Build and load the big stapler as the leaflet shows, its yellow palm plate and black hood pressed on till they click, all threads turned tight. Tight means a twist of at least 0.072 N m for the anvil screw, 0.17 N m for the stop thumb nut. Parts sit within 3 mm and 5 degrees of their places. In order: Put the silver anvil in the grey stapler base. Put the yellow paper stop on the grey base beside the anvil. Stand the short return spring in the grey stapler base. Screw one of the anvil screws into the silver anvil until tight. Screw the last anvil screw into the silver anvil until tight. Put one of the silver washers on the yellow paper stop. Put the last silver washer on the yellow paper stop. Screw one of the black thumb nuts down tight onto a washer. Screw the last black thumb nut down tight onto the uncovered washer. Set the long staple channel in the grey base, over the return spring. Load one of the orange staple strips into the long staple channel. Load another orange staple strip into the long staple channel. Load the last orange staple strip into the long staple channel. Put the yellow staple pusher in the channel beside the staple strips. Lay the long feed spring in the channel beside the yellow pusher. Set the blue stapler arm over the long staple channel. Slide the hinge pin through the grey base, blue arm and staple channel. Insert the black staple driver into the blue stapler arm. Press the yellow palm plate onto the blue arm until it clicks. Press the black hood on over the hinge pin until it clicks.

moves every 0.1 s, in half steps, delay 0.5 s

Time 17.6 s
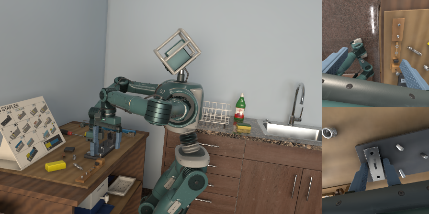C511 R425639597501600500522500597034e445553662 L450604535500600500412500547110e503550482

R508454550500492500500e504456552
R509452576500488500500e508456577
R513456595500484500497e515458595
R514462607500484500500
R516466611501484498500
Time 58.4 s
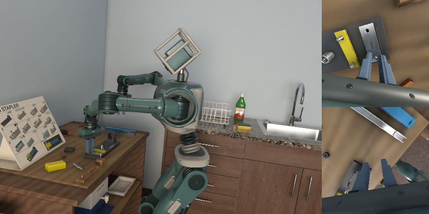C511 R445603685500600500585500553025e495545741 L417637597500600499443499418016e451557535

L500500500500390500500
L500500500500390500500
L500500500498390499500
L500500500498390499500
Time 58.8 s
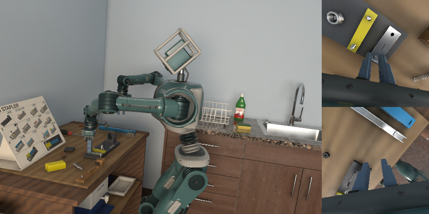C511 R445603685500600500585500553025e495545741 L417637597500600499523499403016e451556535

L500500500499398502484
L500500500499436502500
L500500500500476500500
hold
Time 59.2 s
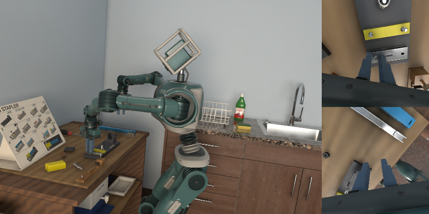C511 R445603685500600500585500553025e495546741 L417637597499600500588500452016e451555536

hold
hold
L501500498500548500500
L501500498500594500500e500498500
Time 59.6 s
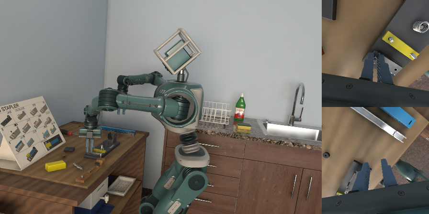C511 R445603685500600500585500553025e495546741 L417637597499600499598501518009e451554537

L500500500501608498500
L500500500500610500500
L500500500500610500500
L500500500500610500500
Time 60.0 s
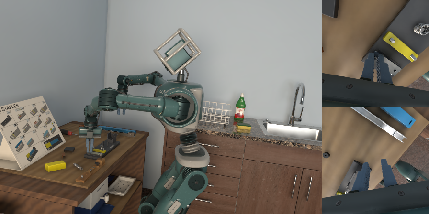C511 R445603685500600500585500553025e495546741 L417637597499600499599501516008e451554537

L500500500500610500500
L500500500500610500500
L500498500500612500500
L500498500500612500500
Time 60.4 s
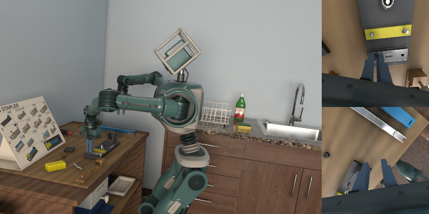C511 R445603685500600500585500553025e495546741 L417637597499600499579500439008e451554536

L500498500500610500500e500498500
L500498500501610498500
L500498500501610498500
L500498500500610500500
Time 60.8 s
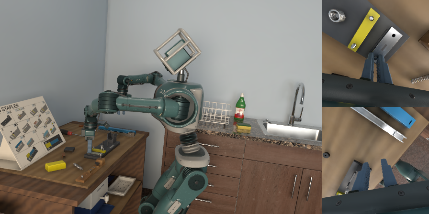C511 R445603685500600500585500553025e495546741 L417637597499600499507499400008e451556535

L500498500500610500500
L500498500500610500500
L500498500501610498500
L500498500501612498500e501496498
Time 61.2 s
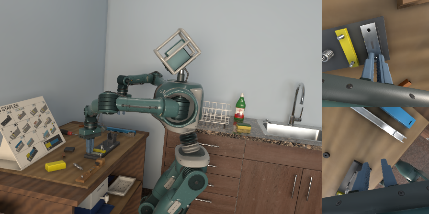C511 R445603685500600500585500553025e495545741 L417637597500600499431499428008e451557535

L500498500500610500500
L500498500500610500500
L500498500500610500500
L500498500500610500500
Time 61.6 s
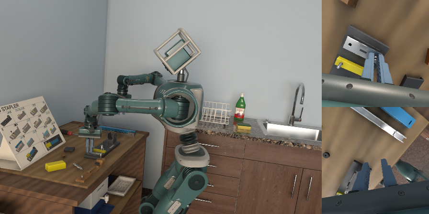C511 R445603685500600500585500553025e495545741 L417637597499600499400499503008e451558535

L500498500500610500500
L500498500500610500500
L500498500500610500500e500498500
L500498500500610500500
